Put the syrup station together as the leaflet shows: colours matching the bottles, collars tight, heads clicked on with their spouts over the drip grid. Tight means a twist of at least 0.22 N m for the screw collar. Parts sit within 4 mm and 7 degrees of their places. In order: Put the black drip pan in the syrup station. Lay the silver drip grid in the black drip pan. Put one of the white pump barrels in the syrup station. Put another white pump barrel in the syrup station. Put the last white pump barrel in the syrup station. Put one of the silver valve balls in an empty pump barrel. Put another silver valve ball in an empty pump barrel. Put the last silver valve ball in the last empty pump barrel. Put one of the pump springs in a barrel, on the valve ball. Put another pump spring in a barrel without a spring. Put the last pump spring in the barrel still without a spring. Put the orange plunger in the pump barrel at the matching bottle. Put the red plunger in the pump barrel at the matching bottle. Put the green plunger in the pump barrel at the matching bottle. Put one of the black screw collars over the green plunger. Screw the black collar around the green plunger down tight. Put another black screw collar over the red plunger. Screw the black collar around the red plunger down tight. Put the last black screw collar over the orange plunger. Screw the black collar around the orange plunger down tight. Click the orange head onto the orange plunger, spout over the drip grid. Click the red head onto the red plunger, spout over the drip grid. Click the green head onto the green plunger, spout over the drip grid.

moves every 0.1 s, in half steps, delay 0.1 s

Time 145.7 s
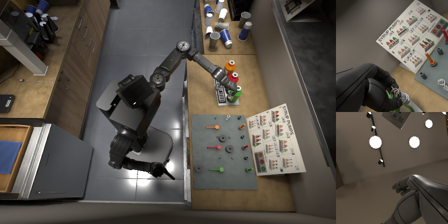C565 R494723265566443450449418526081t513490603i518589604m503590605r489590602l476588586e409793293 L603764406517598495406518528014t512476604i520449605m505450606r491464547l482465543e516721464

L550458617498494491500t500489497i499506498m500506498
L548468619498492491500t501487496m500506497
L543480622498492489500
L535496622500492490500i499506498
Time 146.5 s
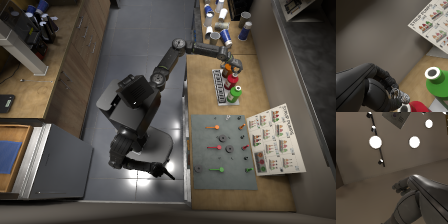C565 R494723265566443450449418526081t513490603i518589604m503590605r489590602l476588586e409793293 L618758447527596494406528521014t512476604i520449605m505450606r491464547l482465543e510720467

L499504516500498498500
L497500503
hold
hold
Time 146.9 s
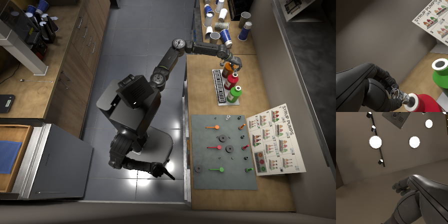C565 R494723265566443450449418526081t513490603i518589604m503590605r489590602l476588586e409793293 L618760452529596494406529520014t512476604i520449605m505450606r491464547l482465543e510720467

hold
hold
L497496495
hold
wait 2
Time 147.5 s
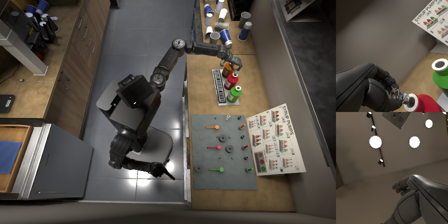C565 R494723265566443450449418526081t513490603i518589604m503590605r489590602l476588586e409793293 L618760451529596494406529520014t512476604i520449605m505450606r491464547l482465543e510720467

L496498499
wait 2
L497506497
L497512497
L497516497
L496514499500500502500
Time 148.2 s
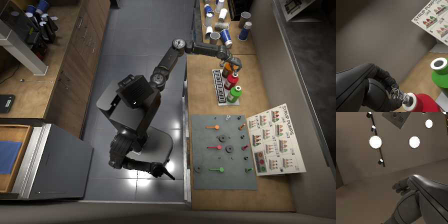C565 R494723265566443450449418526081t513490603i518589604m503590605r489590602l476588586e409793293 L618761451529596494406529520014t512476604i520449605m505450606r491464547l482465543e510720467

L498510500499500504500
L500508498502500509500
L507506497504500519500
L513508497506500530500
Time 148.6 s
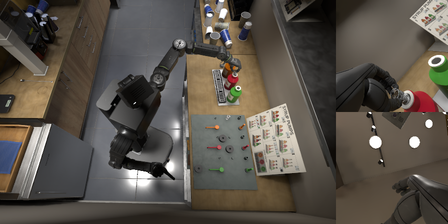C565 R494723265566443450449418526081t513490603i518589604m503590605r489590602l476588586e409793293 L618764451525597494405526520014t512476604i520449605m505450606r491464547l482465543e511721466

L515510495507500534500
L513514495509500535500
L509518496507500526500
L505522497506500520500
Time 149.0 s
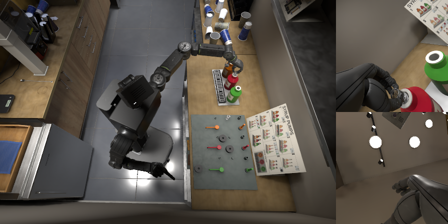C565 R494723265566443450449418526081t513490603i518589604m503590605r489590602l476588586e409793293 L621766451506600498402506521014t512476604i520449605m505450606r491464547l482465543e520722461

L500522498
L498518500
hold
L496504499
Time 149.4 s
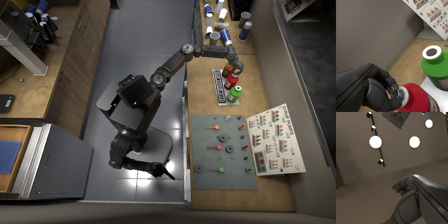C565 R494723265566443450449418526081t513490603i518589604m503590605r489590602l476588586e409793293 L621770451499600500402499521014t512476604i520449605m505450606r491464547l482465543e524723458

Lt502490497m500506498
Lt502491498i499505498m500505498
hold
hold
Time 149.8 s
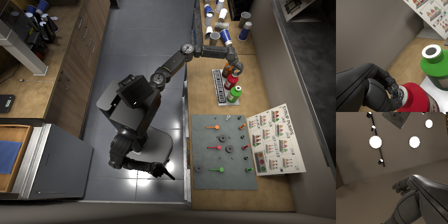C565 R494723265566443450449418526081t513490603i518589604m503590605r489590602l476588586e409793293 L621770450499600500402500521015t513476604i520449605m505450606r491464547l482465543e524723458

L498494500t501493499i499504499m500504499
Lt500498500i500501500m500501500
Lt500501500i500499500m500499500
Li500499500m500499500
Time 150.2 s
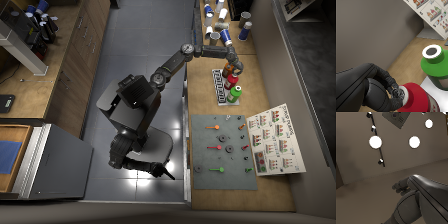C565 R494723265566443450449418526081t513490603i518589604m503590605r489590602l476588586e409793293 L621770451500600500402500521016t513478605i520448605m505449606r491464547l482465543e524723458

L496496499t500502500i500498500m500498500
Lt500502500i500497500m500497500
Lt500505500i500494500m500493500r500501501l500501501
L497494497t500510500i500489500m500487499l500500502
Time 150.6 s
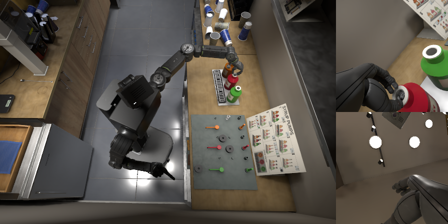C565 R494723265566443450449418526081t513490603i518589604m503590605r489590602l476588586e409793293 L621770451500600500402500521021t513480605i520445605m505447606r491464547l482465543e524723458

L497480495i500489500m500488499r500502505l500501503
L495462487t500505500r500501504l501502504
L490440463l501502504
L485430435r500500502l500500502
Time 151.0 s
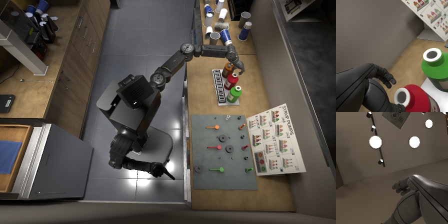C565 R494723265566443450449418526081t513490603i518589604m503590605r489590602l476588586e409793293 L621766449500600500402500521042t513488605i520434605m505434605r491466551l482467547e524722458

L479444406l500500501
L475470386r500500502l500500501
L474496376
L472512373r500500502l501500501
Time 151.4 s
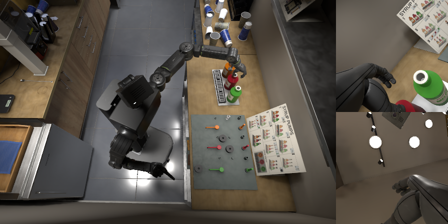C565 R494723265566443450449418526081t513490603i518589604m503590605r489590602l476588586e409793293 L618758434500600500402500520042t513488605i520433605m505433605r491466553l481467549e523721459

L472518373l501500501
L472522373
L472526375498502500500r500500501e530502476
L472534375e535502471
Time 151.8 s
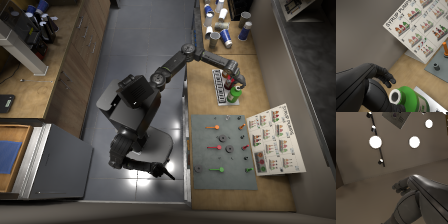C565 R494723265566443450449418526081t513490603i518589604m503590605r489590602l476588586e409793293 L614762412500600500402500520042t513488605i520433605m505433605r491466555l482467550e526722457

L472546381
L473560388
L477574397
L479584407
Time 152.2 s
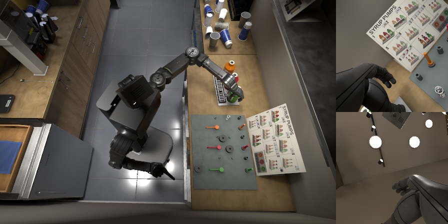C565 R494723265566443450449418526081t513490603i518589604m503590605r489590602l476588586e409793293 L610770392500600500402500521042t513488605i520433605m505433605r491466555l482467550e532723451

L482594422
L483596437
L487582454
L490562469
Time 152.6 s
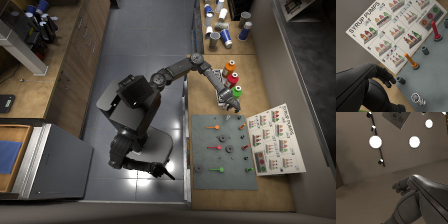C565 R494723265566443450449418526081t513490603i518589604m503590605r489590602l476588586e409793293 L607786379500600500402500521042t513488605i520433605m505433605r491466555l482467550e538729444

L493536484
hold
hold
hold
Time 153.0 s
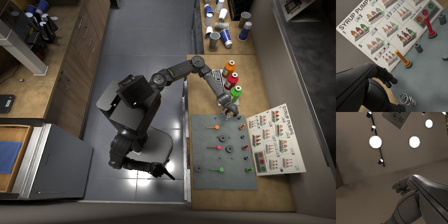C565 R494723265566443450449418526081t513490603i518589604m503590605r489590602l476588586e409793293 L607793376500600500402500521042t513488605i520433605m505433605r491466555l482467550e540732441

hold
hold
hold
L500496502
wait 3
L498518500500500502500t500497500i500503500m500503500
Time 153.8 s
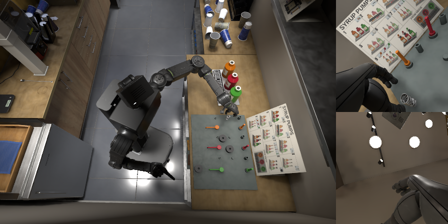C565 R494723265566443450449418526081t513490603i518589604m503590605r489590602l476588586e409793293 L607793376500600500402500521042t513488605i520433605m505433605r491466555l482467550e540732441

L498536500t500495500i500505500m500505500e506506489
L498548500t500495500i500505500
L498544500t500495500i500505500m500505500
L498532500t500495500i500505500m500505500
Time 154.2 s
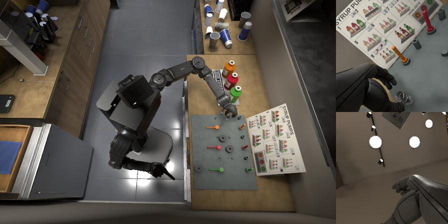C565 R494723265566443450449418526081t513490603i518589604m503590605r489590602l476588586e409793293 L607799376499600500402499521033t513484605i520438605m505438605r491466555l482467550e540733440

L496520499t500495500i500505500m500505500
Lt500495500i500505500m500505500
Lt500495500i500505500m500505500
Lt500495500i500505500m500505500
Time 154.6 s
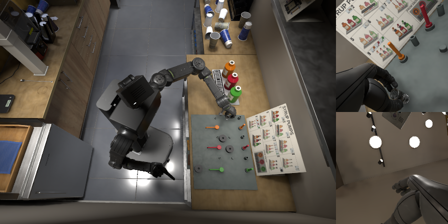C565 R494723265566443450449418526081t513490603i518589604m503590605r489590602l476588586e409793293 L607802376499600500402499521021t513478605i520444605m505444605r491466555l482467550e540735439

Lt500495500i500506500m500505500
Lt500499500i500506500m500500499
Lt500495498i499502499m500501499
Lt501490497i499502499m500503499r500500499l500500499
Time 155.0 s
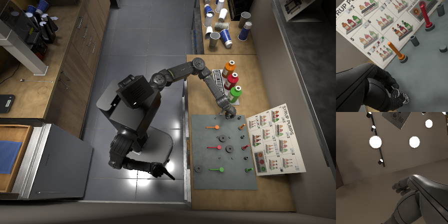C565 R494723265566443450449418526081t513490603i518589604m503590605r489590602l476588586e409793293 L607802376499600500402499521016t513477605i521449606m505447605r491466555l482467550e540735439

Lt501486496i499503498m500505499r500500497l500500498
L498490500t501490498l501500498
L498482500i499505498l501500498
L498466500r500500498l501499498
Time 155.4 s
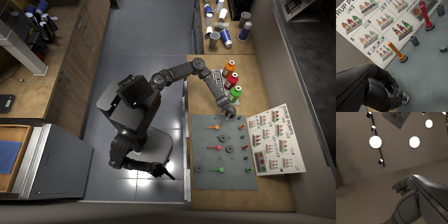C565 R494723265566443450449418526081t513490603i518589604m503590605r489590602l476588586e409793293 L607802376499600500402499521015t513474605i520447605m505447605r491466553l482467548e540735439

L498456500r500500498l500500498
L498454500t501490497r500500498l500500498
L498460500i499505499r500500498l500500498
L498474500r500500498
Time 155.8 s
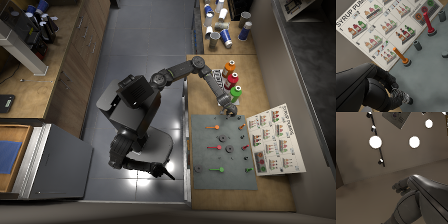C565 R494723265566443450449418526081t513490603i518589604m503590605r489590602l476588586e409793293 L607795376499600500402499521015t513475605i520448605m505447605r492466551l482467546e540733440

L496486499m500505498r500499498l500499498
Lt501489497i499506498r500499498
Lm499506497
L498498500r500499499l500499499
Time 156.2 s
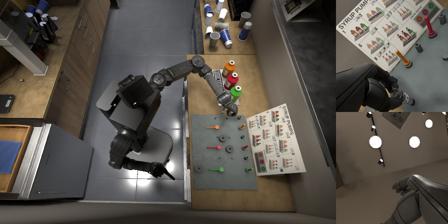C565 R494723265566443450449418526081t513490603i518589604m503590605r489590602l476588586e409793293 L607793376499600500402499521014t513475605i520448605m506447605r492465548l482466543e540732441

L500496502
L501488516500496498500t501488496r500499499
L502476537501490496500i499506498
L502458568501484494500
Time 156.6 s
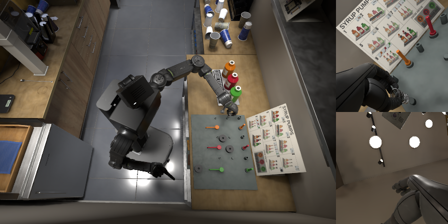C565 R494723264566443450449418526081t513490603i518589604m503590605r489590602l476588586e409793293 L607792377499600500402499520014t513475605i520448605m504448605r492464547l482465543e540731441

L501444592502478492500
L495436607504474491500
L490436614504472491500
L479438618504472491500
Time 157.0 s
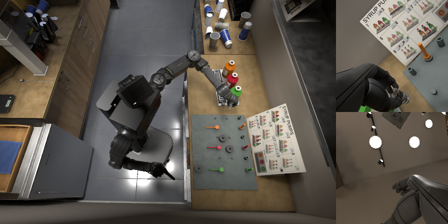C565 R494723265566443450449418526081t513490603i518589604m503590605r489590602l476588586e409793293 L607783393504600501400504507014t513474604i520448605m504448605r492464547l482465543e533728449

L472440619502472490500
L468440620502472490500
L470442620504472491500
L480444622504472491500
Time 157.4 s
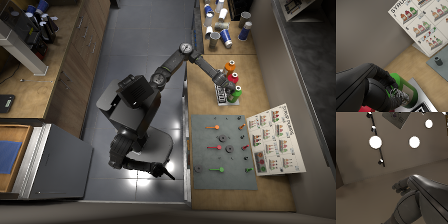C565 R494723265566443450449418526081t513490603i518589604m503590605r489590602l476588586e409793293 L603773414510599504401510490014t513474604i520448605m504448605r492464547l482465543e521723460

L494446623504470489500
L513448621504470489500
L528450619503470488500
L540452617502472490500
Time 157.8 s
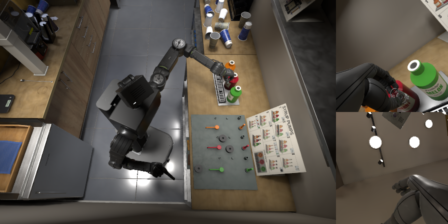C565 R494723265566443450449418526081t513490603i518589604m503590605r489590602l476588586e409793293 L603764435515599508405517474014t513474604i520448605m504448605r492464547l482465543e511720467

L548454617502472490500t500488497
L550464617504472489500
L548474619504472489500
L539492621504470489500
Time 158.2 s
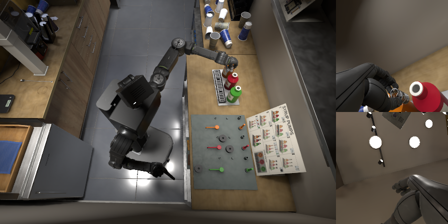C565 R494723265566443450449418526081t513490603i518589604m503590605r489590602l476588586e409793293 L612757456519598511412522458014t513475605i520448605m504448605r492464547l482465543e510719467

L530506617504472489500
L520516596504478491500
L511518570504484493500
L504512538503490495500
